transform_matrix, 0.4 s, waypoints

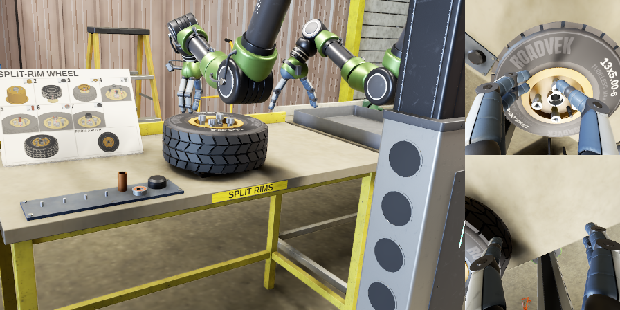R 556 -198 186, 1 -8 -100, -34 -94 7, 126, tips 0 -75 146, 12 74 147, -12 74 147. L 622 149 185, -1 3 -100, 61 -79 -4, 42, tips 0 31 146, 12 -28 147, -12 -28 147. Base. Camera -568 777 436, 80 -53 -29, -54 -84 5
right matrix: 0.939 -0.342 0.012 0.556 -0.340 -0.937 -0.080 -0.198 0.039 0.071 -0.997 0.186; gripper: 0.126; thumb: 0.000 -0.075 0.146; index: 0.012 0.074 0.147; middle: -0.012 0.074 0.147
left matrix: 0.790 0.613 -0.014 0.622 0.613 -0.789 0.035 0.149 0.010 -0.036 -0.999 0.185; gripper: 0.042; thumb: 0.000 0.031 0.146; index: 0.012 -0.028 0.147; middle: -0.012 -0.028 0.147
base: 0.000 0.000 0.000

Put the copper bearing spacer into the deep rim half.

right matrix: 0.940 -0.341 0.013 0.556 -0.339 -0.937 -0.080 -0.198 0.039 0.071 -0.997 0.187
left matrix: 0.487 0.873 0.003 0.628 0.873 -0.487 -0.001 0.109 0.001 0.003 -1.000 0.181; gripper: 0.034; thumb: 0.000 0.027 0.146; index: 0.012 -0.026 0.147; middle: -0.012 -0.026 0.147
